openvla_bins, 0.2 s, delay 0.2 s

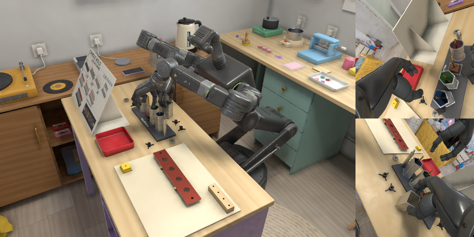R -52 -79 1509, 0 82 57, -51 49 -71, 38, tips 16 20 124, 23 73 125, 6 73 125, -10 42 56, -22 41 51. L -140 -61 1338, 0 82 57, 98 11 -15, 46, tips 15 -16 124, 24 -77 125, 6 -77 125, -10 -40 66, -22 -39 60. Base. Camera 878, 0 -82 -57

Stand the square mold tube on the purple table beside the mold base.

128 128 128 128 128 128 131 128 125 128 128 130 128 128 131 128 128 127 131 128 127 129 128 128 128 128 128 128 123 128 128 128 128 128 128 128 128 128 128 128 128 128 128 128 128 128 128
